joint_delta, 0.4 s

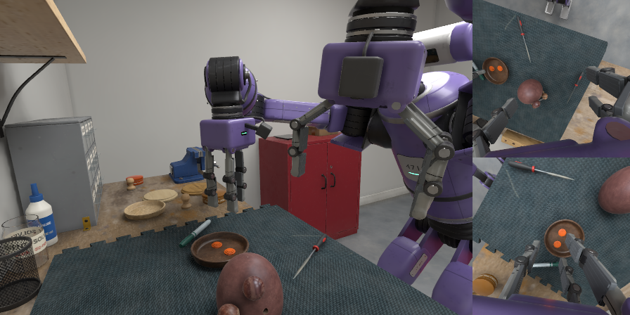R joints 123 49 -66 83 -85 102 -56, 644 -21 130, 1 0 -100, 88 47 1, 46. L joints 147 87 -97 94 -62 92 -112, 594 256 215, 3 -13 -99, -51 85 -13, 128. Torso joints 355. Camera 847 494 327, -38 -90 -20, -91 40 -5

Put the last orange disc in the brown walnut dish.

R545562468574571495532564 L501500500500500500501500
